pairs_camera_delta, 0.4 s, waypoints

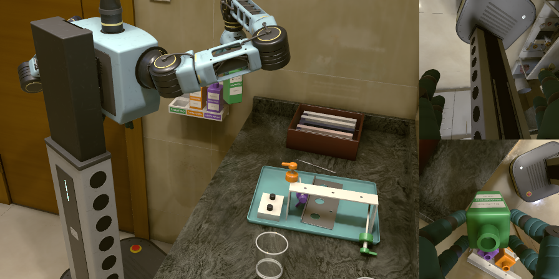R 78 -237 1562, 1 87 50, -94 18 -30, 46, tips 19 -32 130, 19 30 131, -19 30 131, -19 -32 131. L -363 -55 1774, -4 100 -7, 96 2 -26, 112, tips 19 66 131, 19 -66 131, -19 -66 131, -19 66 131. Base. Camera 1644, 1 -86 -51

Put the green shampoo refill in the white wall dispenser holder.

R: position x=-150 y=-13 z=+99 rotation rx=-0.2 ry=+12.7 rz=+8.3 grip=-15 thumb thumb_x=+0 thumb_y=+20 thumb_z=-6 index index_x=+0 index_y=-32 index_z=-12 middle middle_x=+0 middle_y=-33 middle_z=-12 ring ring_x=+0 ring_y=+34 ring_z=-12 | L: position x=+0 y=+0 z=+0 rotation rx=-0.1 ry=+0.0 rz=-0.1 | base forward=+0 left=+0 turn_left=+0.0
